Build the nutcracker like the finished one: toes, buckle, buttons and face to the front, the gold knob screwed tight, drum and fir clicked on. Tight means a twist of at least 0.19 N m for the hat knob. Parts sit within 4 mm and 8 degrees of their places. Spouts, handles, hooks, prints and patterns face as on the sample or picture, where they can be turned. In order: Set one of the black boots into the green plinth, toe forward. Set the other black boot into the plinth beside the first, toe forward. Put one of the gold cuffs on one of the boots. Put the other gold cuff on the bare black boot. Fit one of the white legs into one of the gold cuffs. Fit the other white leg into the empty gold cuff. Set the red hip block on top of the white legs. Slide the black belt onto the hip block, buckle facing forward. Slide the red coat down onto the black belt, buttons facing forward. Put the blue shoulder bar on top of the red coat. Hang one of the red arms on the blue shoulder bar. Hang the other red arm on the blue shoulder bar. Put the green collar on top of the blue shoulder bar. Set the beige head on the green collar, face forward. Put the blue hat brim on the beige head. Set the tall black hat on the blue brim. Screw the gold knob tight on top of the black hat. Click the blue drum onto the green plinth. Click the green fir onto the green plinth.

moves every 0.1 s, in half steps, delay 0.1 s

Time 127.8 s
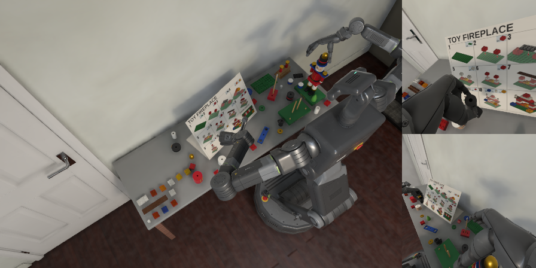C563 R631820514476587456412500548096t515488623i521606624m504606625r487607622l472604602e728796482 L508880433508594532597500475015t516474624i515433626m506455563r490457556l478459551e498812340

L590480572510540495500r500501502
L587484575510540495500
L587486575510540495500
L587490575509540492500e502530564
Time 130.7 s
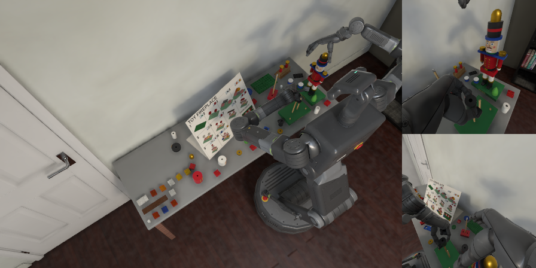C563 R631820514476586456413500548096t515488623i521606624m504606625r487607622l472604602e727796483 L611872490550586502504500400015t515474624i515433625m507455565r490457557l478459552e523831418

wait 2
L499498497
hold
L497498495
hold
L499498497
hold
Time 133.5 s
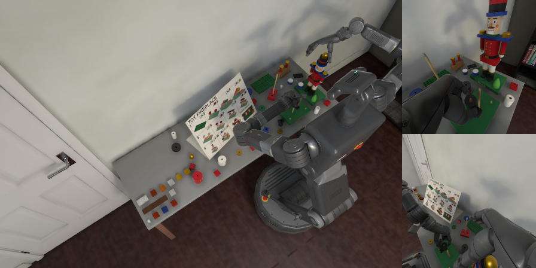C563 R631820514476586456412500548096t515488623i521606624m504606625r487607622l472604602e727796483 L611891489550586501504499400015t515474624i515433625m507455565r490458558l478459552e526839414

L499594497t501493499i501508498e530540485
L499566497t501492499i501510498r500499499
L499532497t501493499i501508498m500500499
Lt500497500i500502500m500500499r500500499
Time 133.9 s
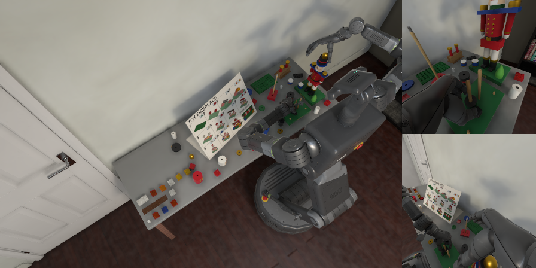C563 R631820514476586456412500548096t515488623i521606624m504606625r487607622l472604602e727796483 L611907489551586501504499400015t515474624i515433626m507455565r490458558l478459552e531846412

Lt500500499i500499500m500500501r500501501
Lt500501499i500498500m500500501
Lt500502499i500497500
Lt500502500i500497500
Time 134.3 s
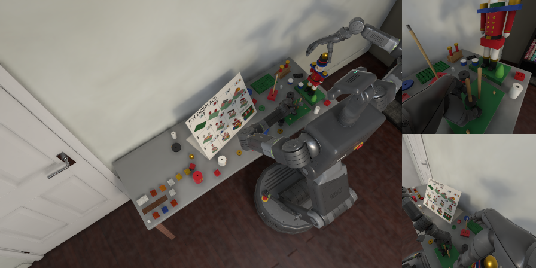C563 R631820514476586456412500548096t515488623i521606624m504606625r487607622l472604602e727796483 L611907489550586501504499400017t515476624i515431626m507455565r490458558l478459552e532846411

Lt500506500i500493500m500500501r500500501l500501501
Lt500506501m500501505r500501504l500501504
Lt500504501m500500506r500501505
Lm500500506
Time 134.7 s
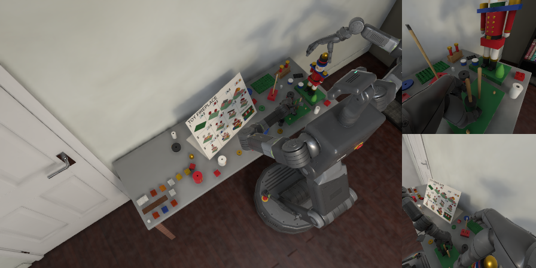C563 R631820514476586456413500548096t515488623i521606624m504606625r487607622l472604602e727796483 L611907489550586501504499400026t515481624i515425626m507456568r490459561l478460554e532846411

Lm500500505r500501503l500500502
Lr500500502
Lr500500502l501500502
Lr500500502
hold
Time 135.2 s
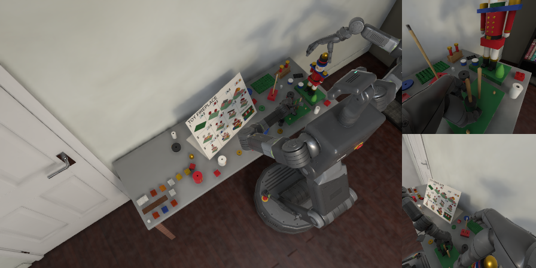C563 R631820514476586456412500548096t515488623i521606624m504606625r487607622l472604602e727796483 L611907489550586501504499400027t515482625i515424626m507456574r490460566l479460558e532846411

Ll500501501
Rm500499500
Ri498500500m500485500r500492501l500499501
Ri496500500m500453485r500462496l502480507 Ll501500501
Ri495500500m501444465r502437471l505448499 Ll501500501
Ri496500500m502456453r502445450l507437472
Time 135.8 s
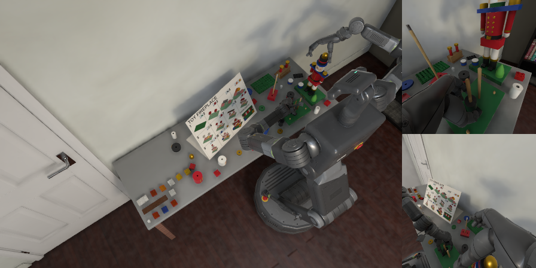C563 R631820514476586456412500548087t515488623i518605624m504575620r487583622l473594607e727796483 L611907489550586501504499400027t515482625i515424626m507456574r490460566l479461559e532846411

Rm502481463r502471450l505457453
Rr501494474l502484460
Rm501498493l500499483
Rm500499498r501500498l501500497
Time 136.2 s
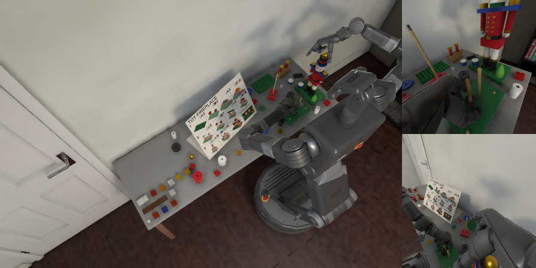C563 R631820514476586456413500548072t515488623i515605624m506544576r490540570l478539564e727796483 L611907489550586501504499400027t515482625i515424626m507456574r490460566l479461560e532846411

R489506488500492500500t500505501i500490501r500500496l501500496 L489484496
R475522473503476499500t500511502i500484502 L470458494500502500500
R461536458503464499500t500511501i500484501 L445432488500506500500
R457538452503460499500t500513500i500487500 L425422477500512500500
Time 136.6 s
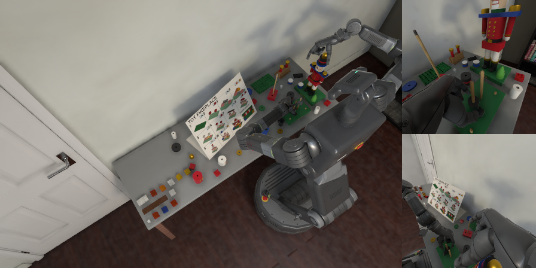C563 R629823511480587455408500540059t515495625i515593625m506543574r490540566l479539560e726797484 L608902489550586501504499400027t515482625i515424626m507456574r490460566l479461560e529845411

R458538450503460499500t500510500i500489500 L415422465500516500500e410408480
R460536449504458499500t500511500i500490500 L408426455501520498500e408394474
R462534449504458499500t500512500i500495500 L408436446501520498500
R462534449504458499500t500501500i500499500 L405444437499518497500
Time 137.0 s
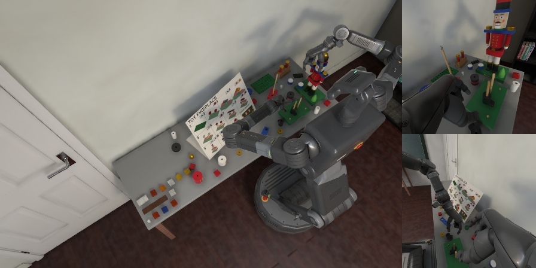C563 R621831502494588453401500513039t515508625i515580625m506543574r490540566l479539559e718803490 L592888482550586496493500400027t515482625i515424626m507456574r490460566l479461560e512829407

R462538449504460499500t500510499i500488498m500500498r500501499l500501499 L406450429498516499500
R462542449506460500500t500499500i500498500m500501500r500501500l500501500 L407456425500512500500
R461544447504460501500t500503500 L411460420e451416418
R461546447504458501500t500501500m500500501r500500501l500500501 L414462417e458428404
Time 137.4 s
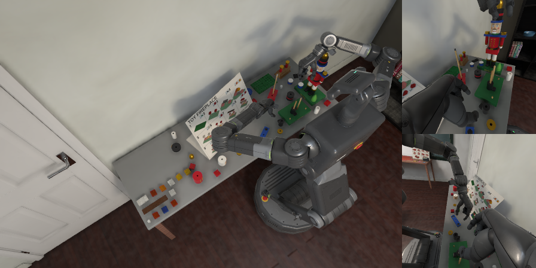C563 R615839493507589456401500485029t515514624i515573625m506544573r490540565l479539559e708810496 L574879468550586492484500401027t515482625i515424626m507456574r490460566l479461560e499810395

R460548449504460501500 L415462413
R463548452504460501500 L418466410
R465548453504460501500 L419468408
R468546456504460501500 L421470408
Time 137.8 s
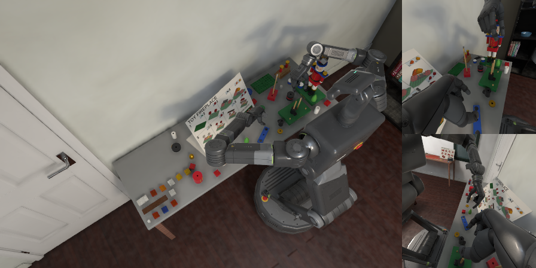C563 R608849483518590461409500459029t515516624i515577625m506544574r490540566l478539560e696817500 L557872451550586492484500401027t515482625i515424626m507456574r490460566l479461560e492799373

R470546458503458503500e434526510 L420474406
R470548463503458503500e434524508 L418480405
R473550468505460504500 L420486410500502500500
R474554470505460504500 L419490414
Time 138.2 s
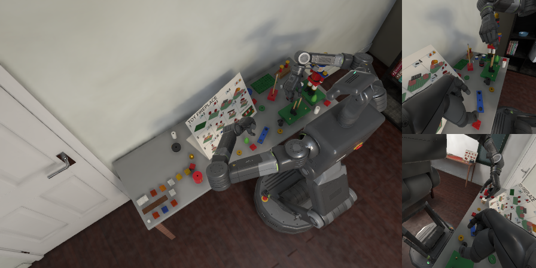C563 R602858476527591469424500435029t515516624i515577625m506544574r490540566l478539560e683823501 L541867433550586492484500401027t515482625i515424626m507456574r490460566l479461560e494797347

R475558473504460506500 L428492424
R475564479503460505500 L440496438499502502500
R476568484503460503500 L463498460
R474570489501460503500 L483498482
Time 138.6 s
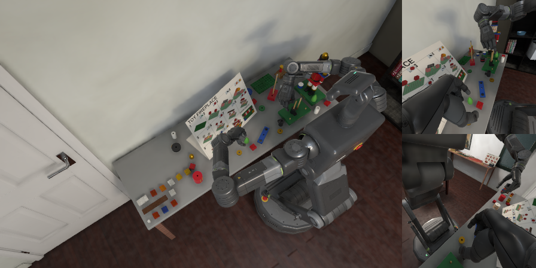C563 R597870471531593479444500417029t515516624i515577625m506544574r490540566l478539560e671828501 L528866419550586492483501401027t515482625i515424626m507456574r490460566l479461560e500795330

R473570493500458500500 L497498497
R472568497501458498500
R471566499501460498500
R470566501499460497500
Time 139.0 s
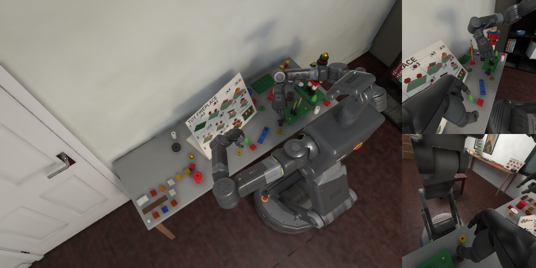C563 R591884470536593489470500405029t515516624i515577625m506543574r490540566l478539560e656833497 L526866418549587491483500401027t515482625i515424626m507456574r490460566l479461560e501795328

R472564501499460496500
R474558502499462496500
R480542502501472496500
R491520501
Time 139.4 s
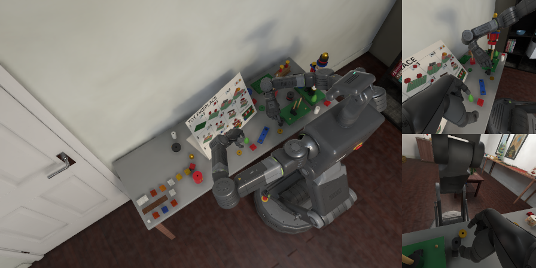C563 R585897471541591498495500400029t515516624i515577625m506543574r490540566l478539560e639836490 L526866418549587491483500401027t515482625i515424626m507456574r490460566l479461560e501795328

hold
hold
hold
L503498499
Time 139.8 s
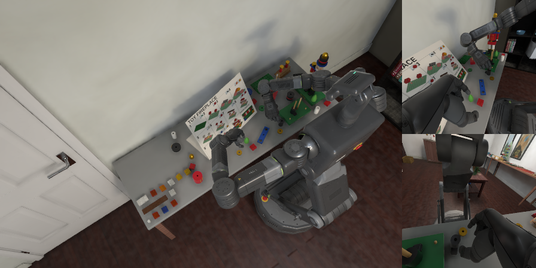C563 R585898471541591500499500400029t515516624i515577625m506543574r490540566l478539560e635836488 L526866418549587491483500401027t515482625i515424626m507456574r490460566l479461560e501795328

hold
hold
L504498499
hold
hold
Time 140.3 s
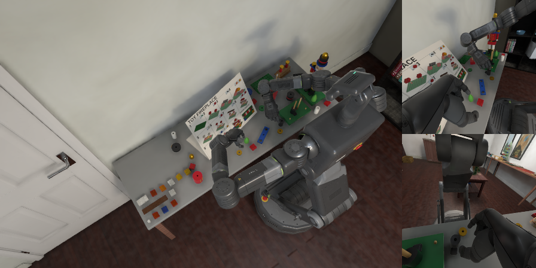C563 R585898471541591500498500400029t515516624i515577625m506543574r490540566l478539560e635836488 L526866418549587491483500401027t515482625i515424626m507456574r490460566l479461560e501795328

hold
hold
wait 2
R519532500e507508498
R532564500e515520492
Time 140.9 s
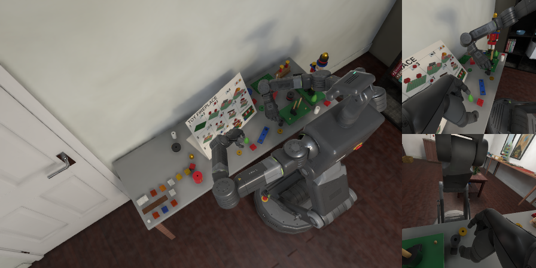C563 R585898471541591500498500400029t515516624i515577625m506543574r490540566l478539560e635836488 L526866418549587491483500401027t515482625i515424626m507456574r490460566l479461560e501795328

R538574500e516526489
R525554500499498502500t500503500i500497500 L504498501
R517532499t500505500i500495500
R511520499t500505500
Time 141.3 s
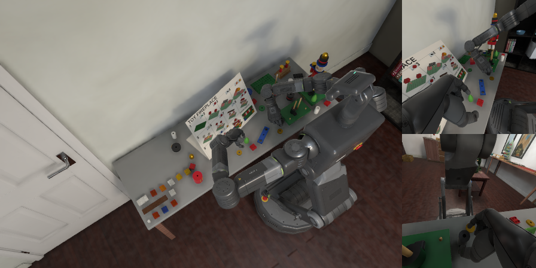C563 R590911471541591500499500400028t515517624i516575625m506543574r490540566l478539560e638840487 L527866418549587491483500401027t515482625i515424626m507456574r490460566l479461560e501795328

R506510500t500504500i500495500
R504506499t500504500i500495500
Ri499495500
Rt499504500i499495500
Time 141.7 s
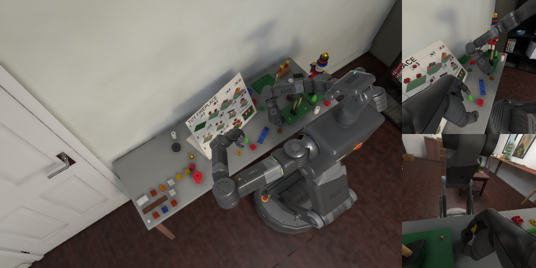C563 R591913471541591500499500400019t515522624i516570625m506543574r490540566l478539560e638841486 L527866418549587491483500401027t515482625i515424626m507456574r490460566l479461560e501795328

R502498501t500504500i500495500
Rt499504500i500494500
Rt500502499i500496499
Rt501508498i501491497m500500498r500500498l501500498
Rt501514497i502487496m500500497r500500497
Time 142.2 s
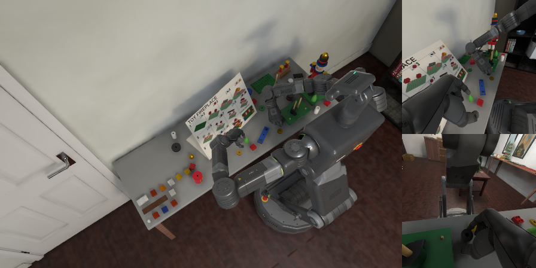C563 R591913471541591500499500400016t515524624i515566626m506543574r490540566l478539560e638841486 L527866418549587491483500401027t515482625i515424626m507456574r490460566l479461560e501795328

Rt501515496i502487496l501500497 L502496501500502500500
Rt501516496i502487496m500500497r500500497 L499492504
Rm500500497r500500497l501500497 L497482509500504500500
Rt501514497i502486496m500500497 L492472516499508502500
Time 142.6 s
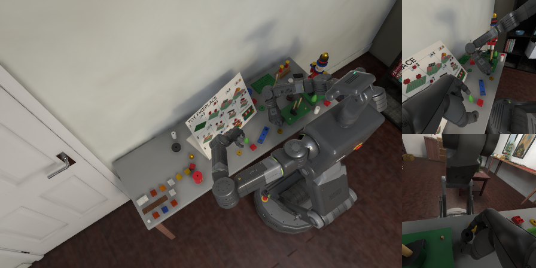C563 R592913471541591500499500400014t515525624i515565625m506544571r490540563l479539557e638841486 L526866418549586491482500402027t515482625i515424626m507456574r490460566l479461560e501795328

Rm500500497r500500497l500500498 L489460522499512502500
Rm500500497l500500498 L485450525499514502500
Re498500499 L487442527500514500500e490508524
Rm500500497r500501497l500501498 L487438527500514500500e491514527
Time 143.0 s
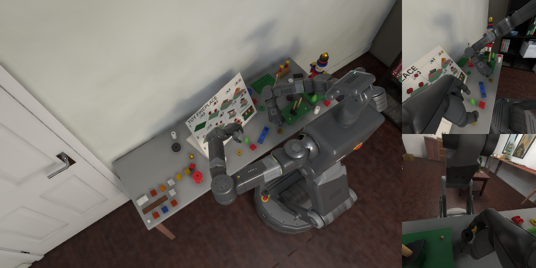C563 R591913471541591500499500400014t515525624i515565625m506544567r490540560l479539554e638841486 L523858422548587487474500403027t515482625i515424626m507456574r490460566l479461560e499795332

L490438524500514500500e491516527
L489438520500512500500e492510525
Rm500501498r500501499l500501499 L492444516500510500500e493510521
L494454511500508500500e495510515
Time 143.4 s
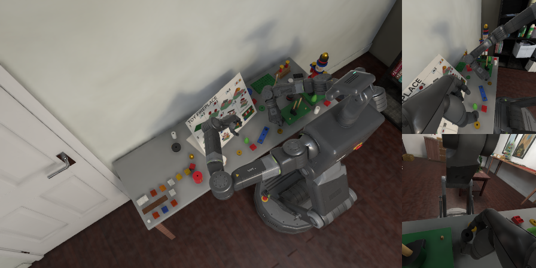C563 R591913471541591500499500400014t515525624i515565625m506544564r490541557l479540552e638841486 L521846427547587483466500406027t515482625i515424626m507456574r490460566l479461560e497797337

L498466506500506500500e496506511
Rr499501499l500501499 L499478502501504498500e498504506
hold
hold
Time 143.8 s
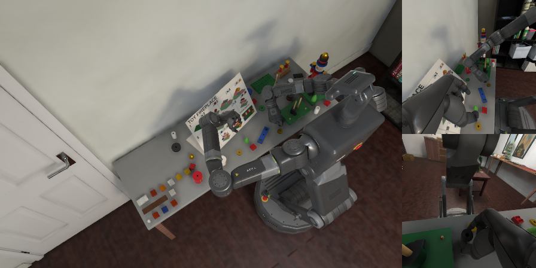C563 R591913471541591500499500400015t515525624i515565625m506545563r490542556l478542551e638841486 L520840428546587481462500407027t515482625i515424626m507456574r490460566l479461560e496799339

hold
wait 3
L504496501
hold
hold
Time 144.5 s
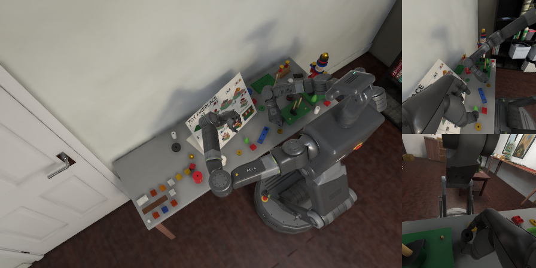C563 R591913471541591500499500400015t515525624i515565625m506545563r490542556l478542551e638841486 L520840428547586481462500407027t515482625i515424626m507456574r490460566l479461560e496799339

hold
R502478501500512500500
R502462501500524500500
R501458503499536502500 L504498499
R501468503499540502500
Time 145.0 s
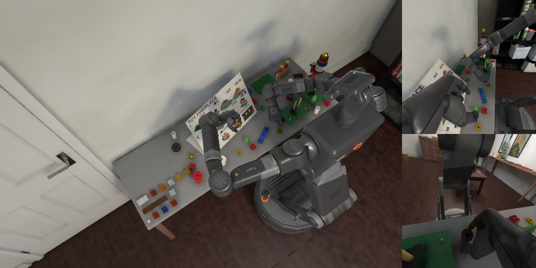C563 R591910471540591497492500400015t515525624i515565625m506545563r490542556l478542551e641841488 L520840428547586481462500407027t515482625i515424626m507456574r490460566l479461560e496799340

R501474504499544502500
R499478504500544500500
R499480504500544500500e549496512
R498480506499544502500
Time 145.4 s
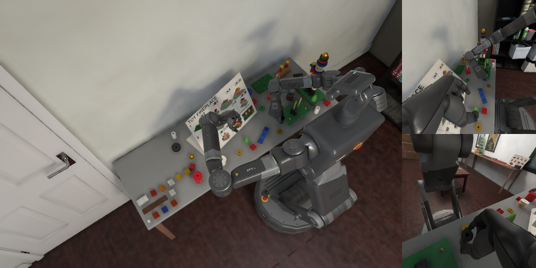C563 R591905471537592486465500406015t515525624i515565625m506545563r490542556l478542551e651841491 L520840428547586481462500407027t515482625i515424626m507456574r490460566l479461560e496799339

R499478508501544503500
R497476508501542503500
R497472509502542501500
R496470511500542500500
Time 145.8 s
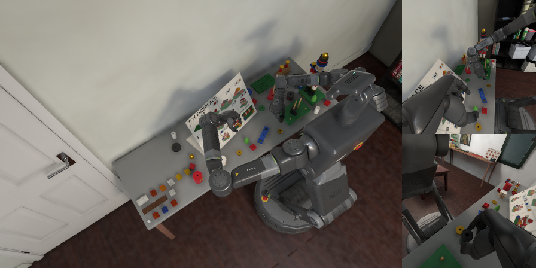C563 R590901472531592476439500421015t515525624i515565625m506545563r490542556l478542551e661840493 L520840428547586481462500407027t515482625i515424626m507456574r490460566l479461560e496799339

R496468511500544500500
R496466511499544502500
R496462513499544502500
R497460516500542500500
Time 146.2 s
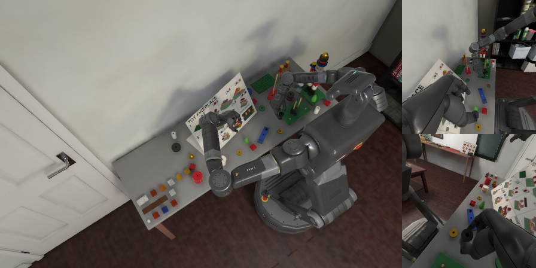C563 R588895474522592469419500442015t515525624i515565625m506545563r490542556l478542551e670839494 L520840428547586481462500407027t515482625i515424626m507456574r490460566l479461560e496799339

R497458516500544500500e544480508
R497458516500544500500 L503498499
R496456518499544502500
R497458520500542500500
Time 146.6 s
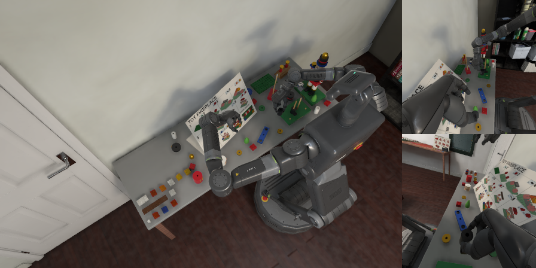C563 R587887477512592463405500469015t515525624i515565625m506545563r490542556l478542551e679836495 L520840428547586481462500407027t515482625i515424626m507456574r490460566l479461560e496799339

R496458524500542500500
R495460528500542500500
R492460531499544502500
R491462535497544501500
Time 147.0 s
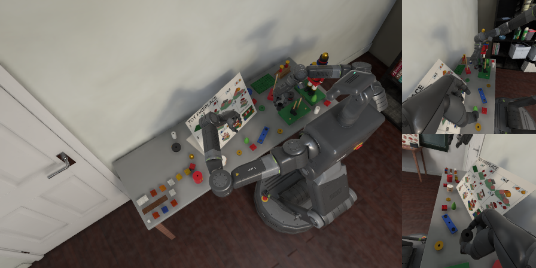C563 R585879482501592462400500497015t515525624i515565625m506545563r490542556l478542551e686833496 L520840428547586481462500407027t515482625i515424626m507456574r490460566l479461560e496799339

R489464539498544499500
R489466540498544499500
R489466540499542502500
R491468541497542501500
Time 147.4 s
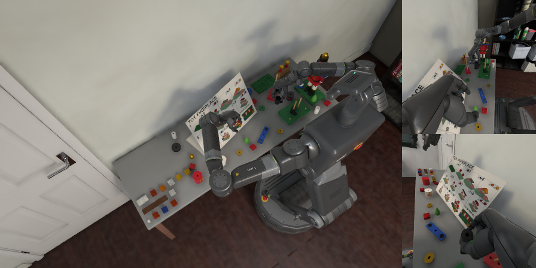C563 R582872489490592462404500526015t515525624i515565625m506545563r490542556l478542551e689831496 L520840428547586481462500407027t515482625i515424626m507456574r490460566l479461560e496799339

R492468537497542501500t502515496i502487496r500501500
R492468535500542500500
R495478522500528500500
hold
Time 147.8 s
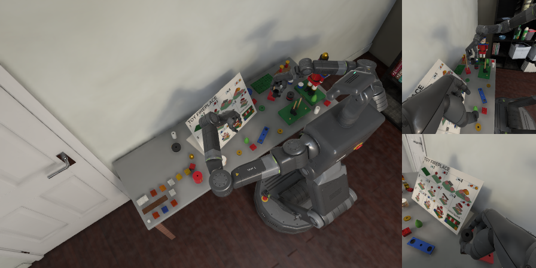C563 R579866497478591466415500552015t516525624i515565625m506545563r490543556l478542551e689830496 L520840428547586481462500407027t515482625i515424626m507456574r490460566l479461560e496799339

hold
hold
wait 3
R505500497
hold
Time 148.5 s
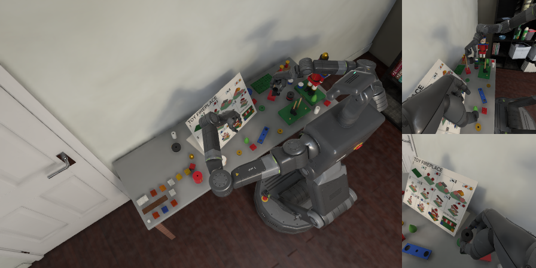C563 R579865498477591467418500557014t516526624i515565625m506545563r490543556l478542551e689830496 L520840428547586481462500407027t515482625i515424626m507456574r490460566l479461560e496799339

hold
hold
hold
B493495500
B480488500
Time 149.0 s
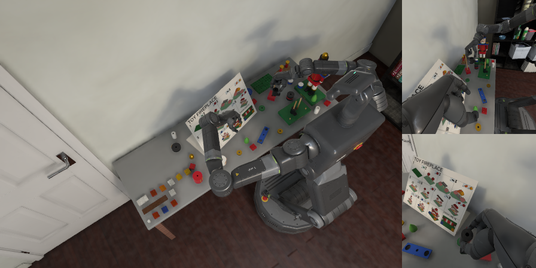C563 R579865498477591467418500557014t516526624i515565625m506545563r490543556l478542551e689830496 L520840428547586481462500407027t515482625i515424626m507456574r490460566l479461560e496799339

B466479500
B456473500
B451469500
Rt500514496i502486496 B451470499
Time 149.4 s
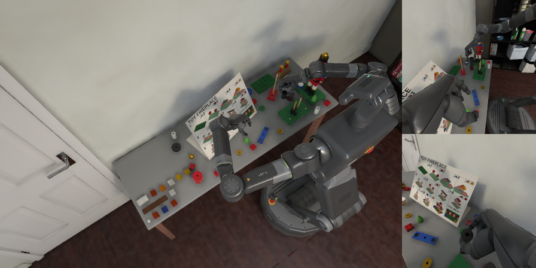C563 R595865490477591467418500557014t516526624i515565625m506545563r490543556l478542551e703830490 L535840421547586481462500407027t515482625i515424626m507456574r490460566l479461560e509798333

B458474499
B469481500
B482489500
hold
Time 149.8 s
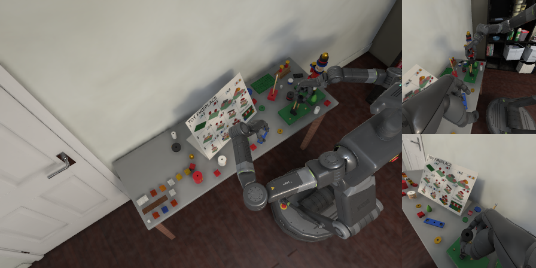C563 R613865482476591467418499557014t515526624i515565625m506545563r490543556l478542551e721830481 L554840412546587481462500407027t515482625i515424626m507456574r490460566l479461560e528799325

hold
hold
hold
hold
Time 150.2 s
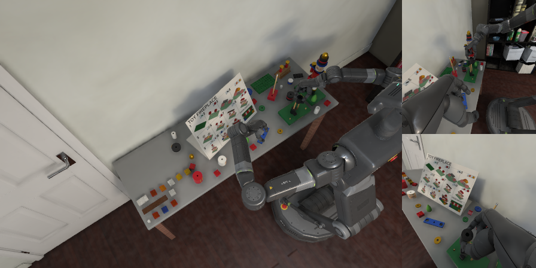C563 R611865483477591467418500557014t515526624i515565625m506545563r490543556l478542551e722830481 L552841413547586481462500407027t515482625i515424626m507456574r490460566l479461560e529799324

hold
hold
hold
hold
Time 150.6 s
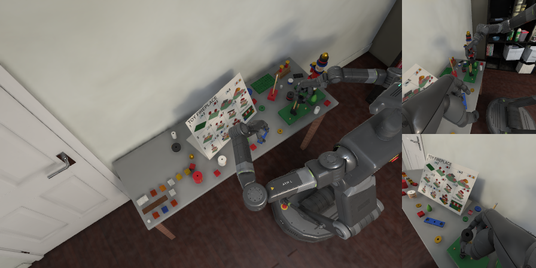C563 R612865482477591467418500557014t515526624i515565625m506545563r490543556l478542551e722830481 L553840412546587481462500407027t515482625i515424626m507456574r490460566l479461560e529799324

R508504509500516500500
R517508518500532500500
R522512522500544500500
R522512522500544500500
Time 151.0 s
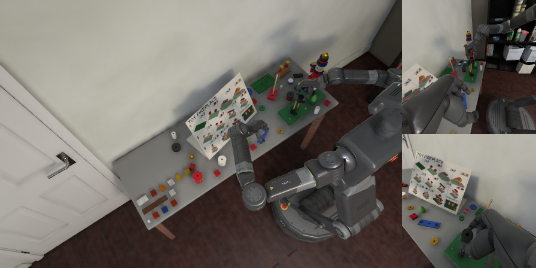C563 R614866485473591470426500567014t515526624i515565625m506545563r490543556l478542551e724831480 L553840413547586481462500407027t515482625i515424626m507456574r490460566l479461560e529799324

R520512523502544501500
R520512523502544501500
R520512523500544500500
R520512523500542500500
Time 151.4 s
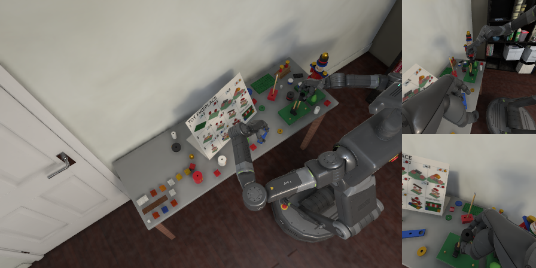C563 R617869490465591480450499586014t515526624i515565625m506545563r490543556l478542551e726835476 L553840413547586481462500407027t515482625i515424626m507456574r490460566l479461560e529799324

R520514523500542500500
R518512521500542500500
R513508513500528500500
hold
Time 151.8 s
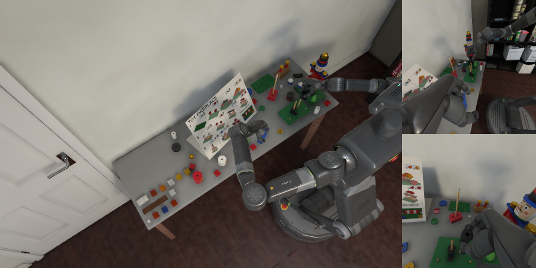C563 R620872494460591490476500597014t515526624i515565625m506545563r490543556l478542551e725840473 L553840413547586481462500407027t515482625i515424626m507456574r490460566l479461560e529799324

hold
hold
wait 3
R499504502500498500500
R497510501502496501500
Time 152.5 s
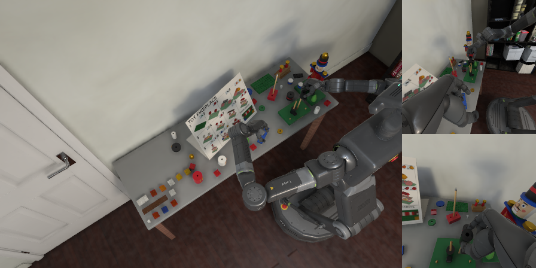C563 R620872495460591491477499597014t515526624i515565625m506545563r490543556l478542551e724841473 L553840413547586481462500407027t515482625i515424626m507456574r490460566l479461560e529799324

R497512501
R500512500
R502510501
R503512499
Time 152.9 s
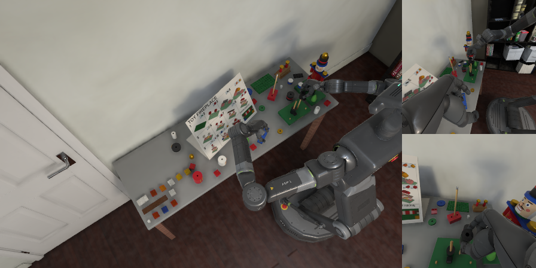C563 R620875495460591491476499597014t515526624i515565625m506545563r490543556l478542551e724841472 L553840413547586481462500407027t515482625i515424626m507456574r490460566l479461560e529799324

R503510499
R503510499
hold
R502502501
